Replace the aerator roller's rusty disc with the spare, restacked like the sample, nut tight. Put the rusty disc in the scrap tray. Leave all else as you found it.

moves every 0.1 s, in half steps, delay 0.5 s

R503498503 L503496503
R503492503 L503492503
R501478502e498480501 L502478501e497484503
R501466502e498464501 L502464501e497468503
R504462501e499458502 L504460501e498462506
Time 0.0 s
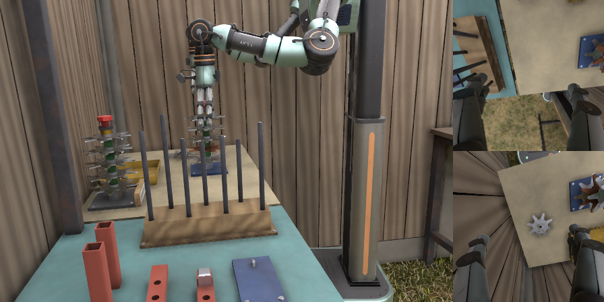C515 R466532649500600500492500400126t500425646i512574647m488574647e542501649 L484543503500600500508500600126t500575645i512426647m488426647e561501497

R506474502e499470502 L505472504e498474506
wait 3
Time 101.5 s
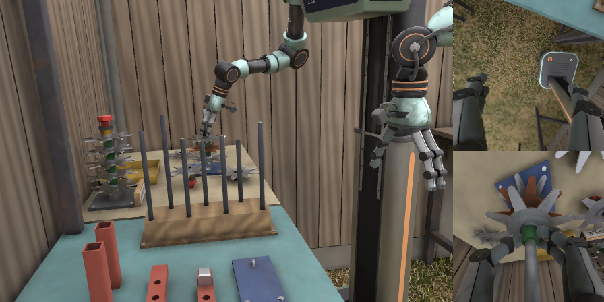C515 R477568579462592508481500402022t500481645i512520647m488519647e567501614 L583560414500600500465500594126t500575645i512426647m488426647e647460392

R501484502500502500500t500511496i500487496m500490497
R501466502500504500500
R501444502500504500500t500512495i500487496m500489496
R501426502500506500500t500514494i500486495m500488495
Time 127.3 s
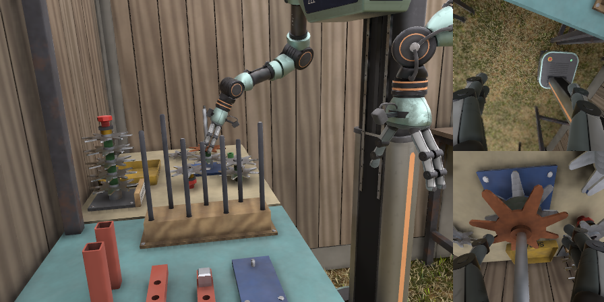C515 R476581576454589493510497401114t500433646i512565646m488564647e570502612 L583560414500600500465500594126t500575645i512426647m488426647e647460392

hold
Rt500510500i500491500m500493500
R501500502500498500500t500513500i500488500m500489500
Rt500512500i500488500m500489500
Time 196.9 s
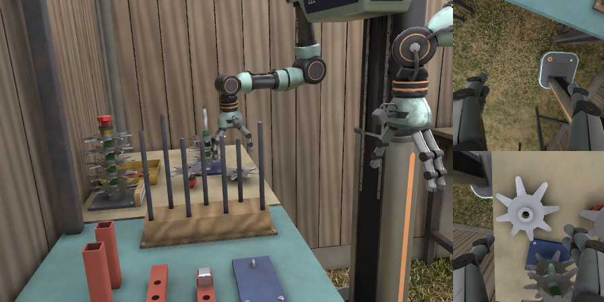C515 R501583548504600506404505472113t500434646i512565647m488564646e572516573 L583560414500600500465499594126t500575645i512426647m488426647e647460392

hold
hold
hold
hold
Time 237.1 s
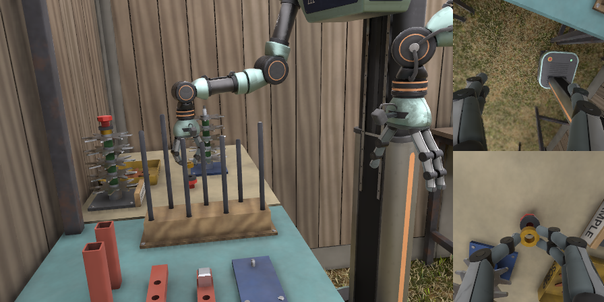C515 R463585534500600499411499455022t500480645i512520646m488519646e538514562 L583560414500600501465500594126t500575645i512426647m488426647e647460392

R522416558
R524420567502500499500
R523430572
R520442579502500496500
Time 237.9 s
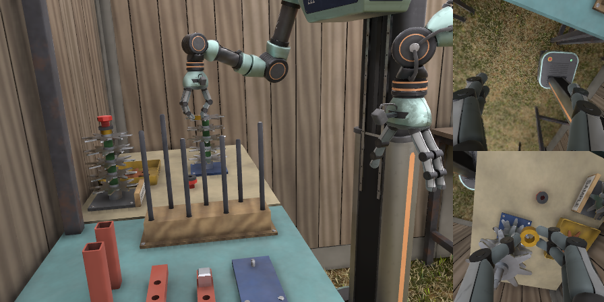C515 R471546555496600498411496455022t500480645i512520646m488519646e541511591 L583560414500600501465499594126t500575645i512426647m488426647e647460392

R505504534
R502502516
hold
hold
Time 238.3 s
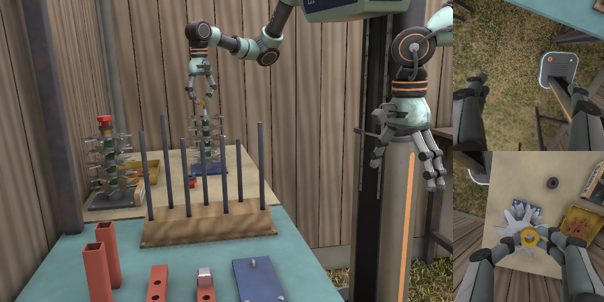C515 R475536571499600499411499455022t500480645i512520646m488519646e538494618 L583560414500600500465500594126t500575645i512426647m488426647e647460392

R503498500
hold
hold
R503504500
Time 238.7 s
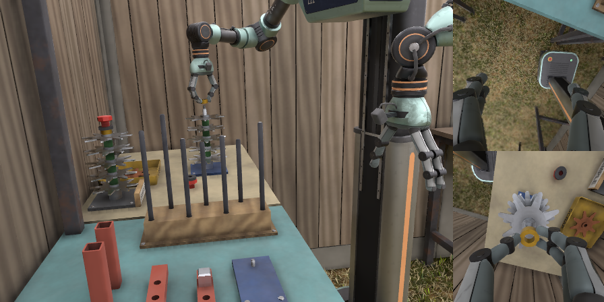C515 R476537579500600500411500455022t500480645i512520646m488519646e538482629 L583560415500600500465500594126t500575645i512426647m488426647e647460392

R504510499
R504514499
R503516500
hold
R501504502
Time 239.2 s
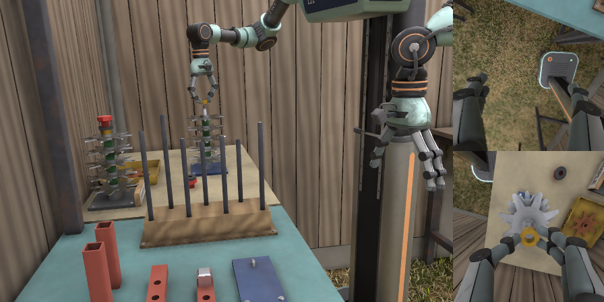C515 R476537579500600499411500455022t500480645i512520646m488519646e538481629 L583560414500600500465500594126t500575645i512426647m488426647e647460392

hold
R503498500
R503498500
R503508500
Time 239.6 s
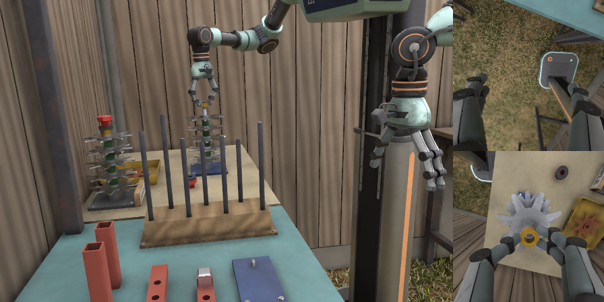C515 R476541579500600499411500455022t500480645i512520646m488519646e540484628 L583560414500600500465500594126t500575645i512426647m488426647e647460392

R503520500
R503526500
R501524502
R501522502
R501514502
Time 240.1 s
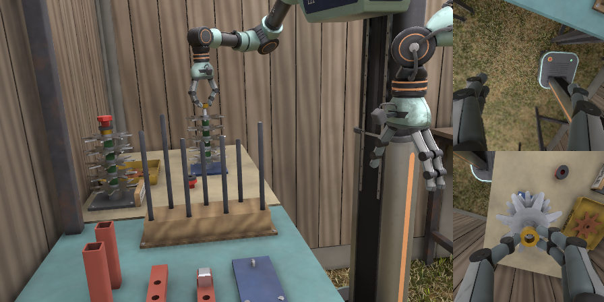C515 R476541579500600500411500455022t500480645i512520646m488519646e540485627 L583560414500600500465500594126t500575645i512426647m488426647e647460392

R503506500
hold
hold
R501498502
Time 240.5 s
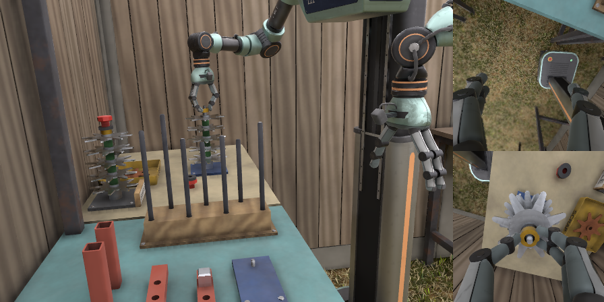C515 R476546579500600499411500455022t500480645i512520646m488519646e542489625 L583560414500600500465500594126t500575645i512426647m488426647e647460392

Rt500507498i500493498m500494498
Rt500502499i500498499m500498499
Rt500499500i500501500m500501500
Rt500498500i500502500m500502500
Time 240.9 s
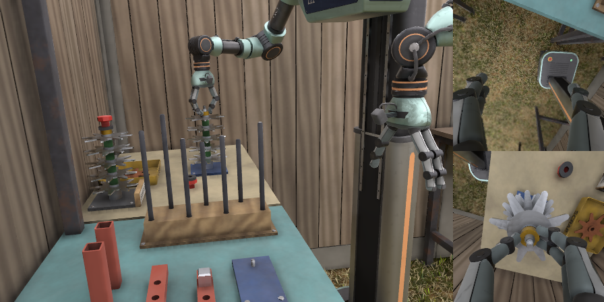C515 R476548579500600499411500455022t500480645i512520646m488519646e543491623 L583560414500600500465500594126t500575645i512426647m488426647e647460392

R501496502t500497500i500503500m500504500
R503480500t500496500i500504500m500505500
R503462498t500488500i500512500m500512500
R506464478497500500500t500487500i500513500m500513500
R510476453494500499500m500511500
R509492424490500500500i500505500
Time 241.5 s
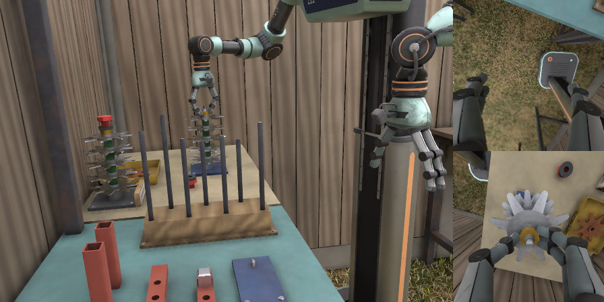C515 R476548579500600500411500455026t500478645i512522647m488520646e543491623 L583560414500600500465500594126t500575645i512426647m488426647e647460392

R506504406488500501500
R499522400487500499500t500499500
R491540405487500499500
R482560421490500500500
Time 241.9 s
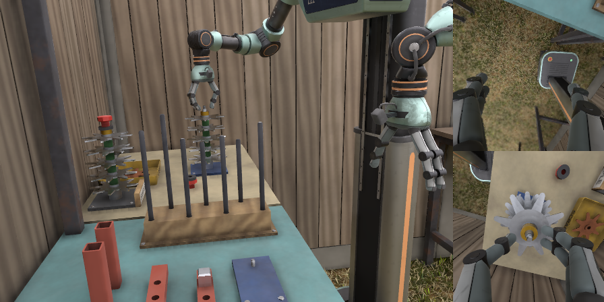C515 R477543578500600499411500455044t500469646i512531647m488530647e541488625 L583560414500600500465500594126t500575645i512426647m488426647e647460392

R475574434
R469582451
R466586460504500502500
R465590466508500501500
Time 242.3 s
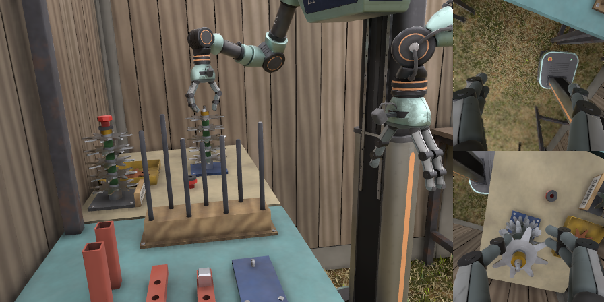C515 R478544559500600491411496455055t500464645i512536647m488536646e543505605 L583560414500600500465500594126t500575645i512426647m488426647e647460392

R466592470513500501500
R470586472514500502500
R476576473514500502500
R486556478510500503500
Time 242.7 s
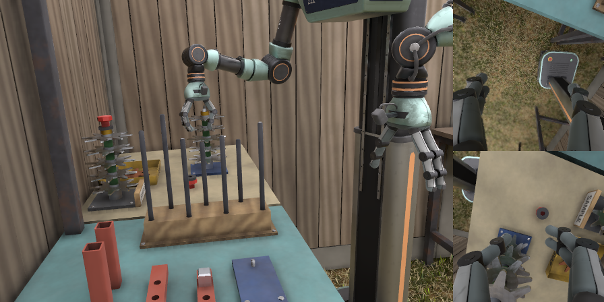C515 R472559544501599487411495456055t500463645i512536647m488536646e544514582 L583560414500600500465500594126t500575645i512426647m488426647e647460392

R494536485507500502500
R500516493
hold
hold
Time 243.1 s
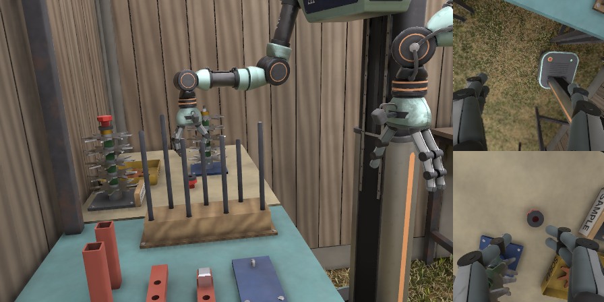C515 R465578537501600495411499455055t500463645i512536647m488536646e539514567 L583560414500600500465500594126t500575645i512426647m488426647e647460392

hold
hold
R502510499
R503522498
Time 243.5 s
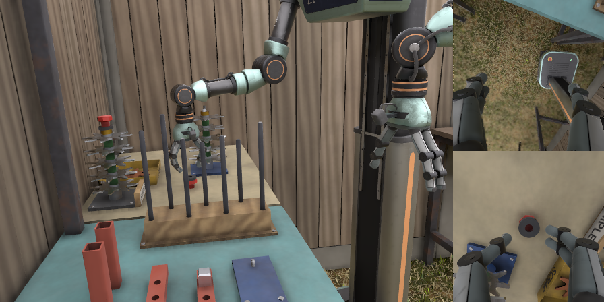C515 R463587533501600500411501455055t500463645i512536647m488536646e536513560 L583560414500600501465500594126t500575645i512426647m488426647e647460392

R503530498
R503532500
R501526502
R501518502
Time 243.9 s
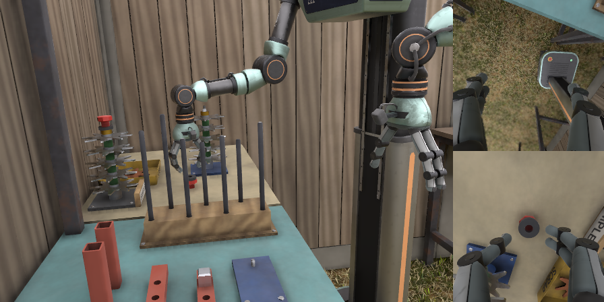C515 R463587533500600500411500455055t500463645i512536647m488536646e536513560 L583560414500600500465500594126t500575645i512426647m488426647e647460392

R501508502
hold
hold
Rt500504500i500496500m500496500
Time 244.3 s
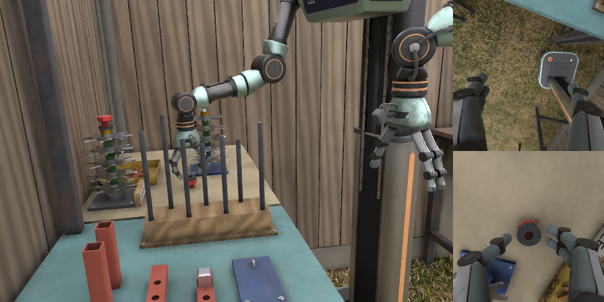C515 R463594532500600500411500455055t500463645i512536647m488536646e535512558 L583560414500600500465500594126t500575645i512426647m488426647e647460392

Rt500512500i500488500m500488500
Rt500512500i500488500
Rt500512500i500488500m500488500
Rt500502500i500498500m500499500
Rt500505498i500498499m500496499
Rt500507497i500496498m500495498
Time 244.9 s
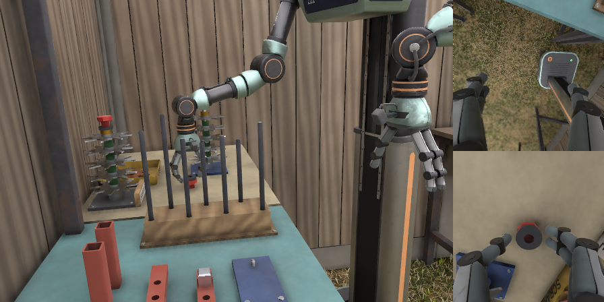C515 R463596532500600500411500455054t500464645i512535647m488535646e534512558 L583560414500600500465500594126t500575645i512426647m488426647e647460392

hold
R500492503t500509498i500494498m500492498
R501482504t500508498i500494499
R505464506
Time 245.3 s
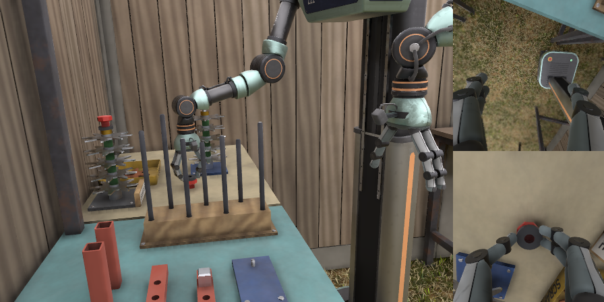C515 R463596532500600500411500455036t500473646i512525647m488527647e534512558 L583560414500600500465500594126t500575645i512426647m488426647e647460392

R507448510498500501500
R509432519498500504500
R512420526
R514410532499500506500t500510497i500493498m500491498
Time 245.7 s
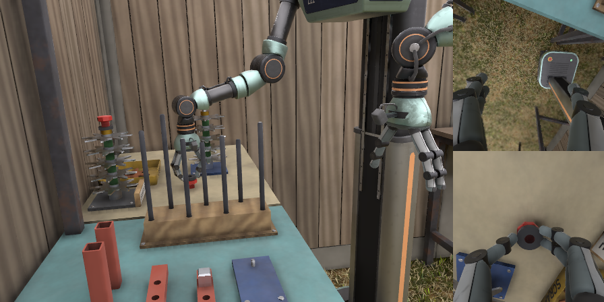C515 R463595532500600500411500455035t500474645i512525646m488527647e534512558 L583560414500600500465500594126t500575645i512426647m488426647e647460392

R511402539499500506500t500511497i500492498m500490498
R512402543499500506500
R510402547
R510406552500502503500
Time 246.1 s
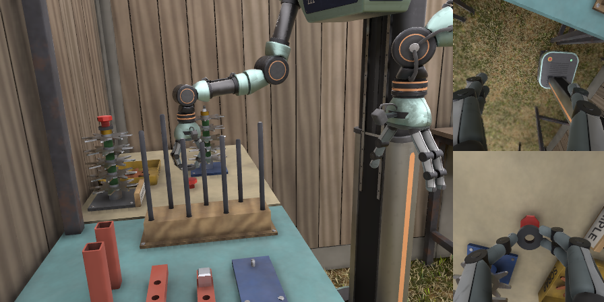C515 R464585534499600500411499455034t500474645i512525647m488526647e539514562 L583560414500600501465499594126t500575645i512426647m488426647e647460392

R510410557
R512416568500500497500
R516424577501500494500
R521442586500500493500
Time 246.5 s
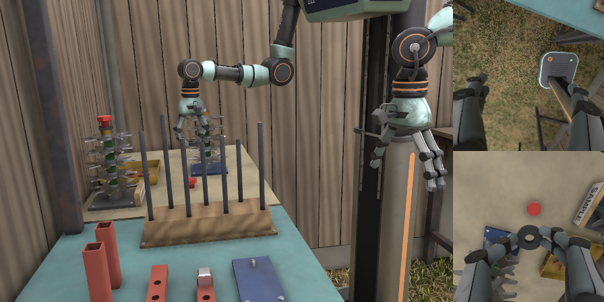C515 R466565542494600499411494455034t500474645i512524646m488526647e543515571 L583560414500600501465500594126t500575645i512426647m488426647e647460392

R524460591501500492500
R524480581501500492500
R525494568500500493500t500508498i500495499m500493498
R523502548499500496500
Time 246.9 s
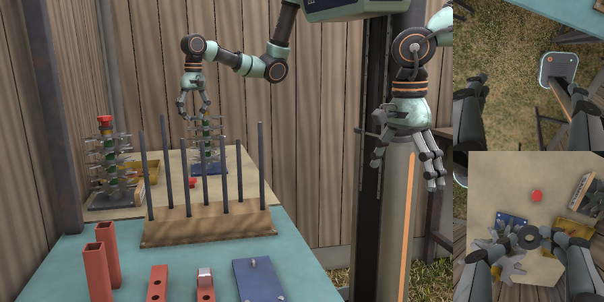C515 R468546554493600499411493456034t500474645i512524646m488526647e540511588 L583560414500600501465499594126t500575645i512426647m488426647e647460392

R516504533
R509502516
hold
hold
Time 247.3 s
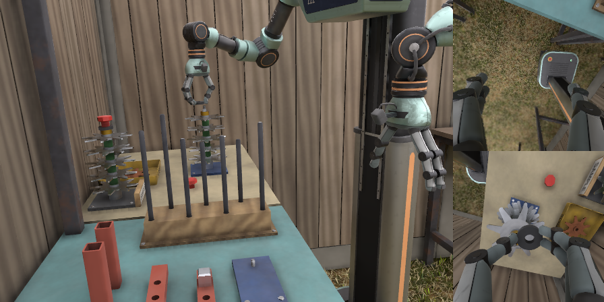C515 R473537572498600500411499455034t500474645i512524646m488526647e538495616 L583560415500600500465500594126t500575645i512426647m488426647e647460392

hold
hold
R503504500
R506510498501500502500
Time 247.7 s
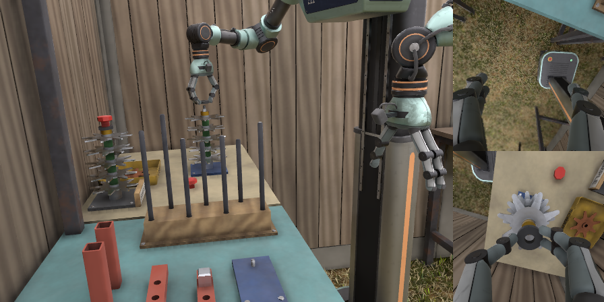C515 R476538579500600500410500455034t500474645i512524647m488526647e538483628 L583560414500600500465500594126t500575645i512426647m488426647e647460392

R506514498
R504516499
hold
R501502502
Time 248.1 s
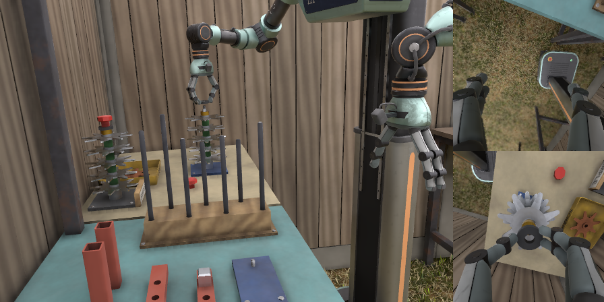C515 R476538579500600500410500455034t500474645i512524647m488526647e538483628 L583560414500600500465500594126t500575645i512426647m488426647e647460392

hold
hold
R501508502
R503516500
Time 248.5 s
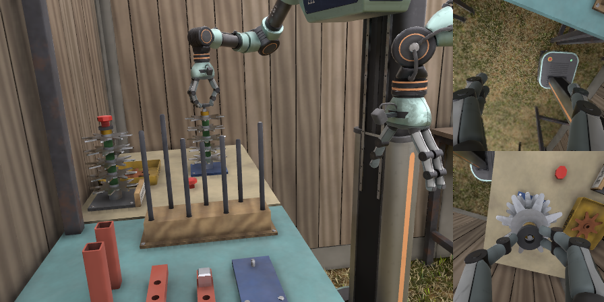C515 R477541579500600500410500455034t500474645i512524647m488526647e540486627 L583560414500600500465500594126t500575645i512426647m488426647e647460392

R503518500
R503514500
R501508502
hold
hold
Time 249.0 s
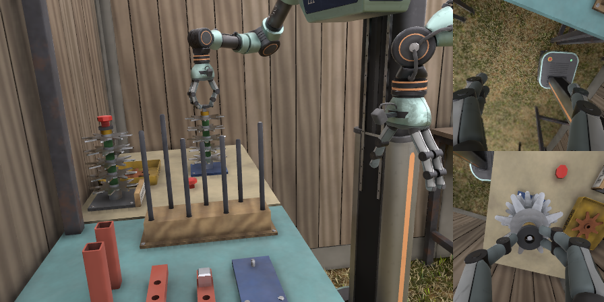C515 R477542579500600500410500455034t500474645i512524647m488526647e541487626 L583560414500600500465500594126t500575645i512426647m488426647e647460392

hold
Rt500504499i500497499m500496499
R501500502500498500500t500499500i500499500m500499500
Rt500498500i500502500m500502500
